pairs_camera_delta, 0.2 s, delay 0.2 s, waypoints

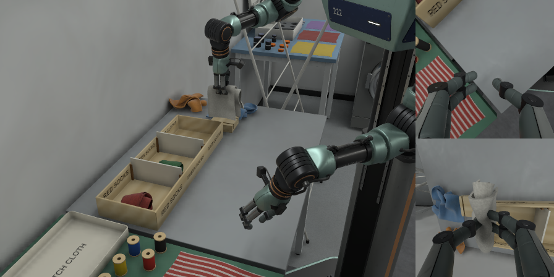R 60 -180 1473, 10 73 68, -34 67 -67, 6, tips 0 -11 144, 12 11 145, -12 12 145. L 124 208 1030, -28 62 73, 91 -8 42, 25, tips 0 22 146, 12 -21 147, -12 -21 147. Base. Camera 800, -1 -87 -50

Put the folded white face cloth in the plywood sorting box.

R: position x=-57 y=-10 z=+21 rotation rx=+0.6 ry=-0.2 rz=+0.3 grip=-6 thumb thumb_x=+0 thumb_y=+12 thumb_z=-5 index index_x=+0 index_y=-10 index_z=-4 middle middle_x=+0 middle_y=-8 middle_z=-3 | L: position x=+0 y=+0 z=+0 rotation rx=+0.7 ry=-0.1 rz=-0.2 grip=+1 thumb thumb_x=+0 thumb_y=-1 thumb_z=+0 index index_x=+0 index_y=+0 index_z=+0 middle middle_x=+0 middle_y=+0 middle_z=+0 | base forward=+0 left=+0 turn_left=+0.0
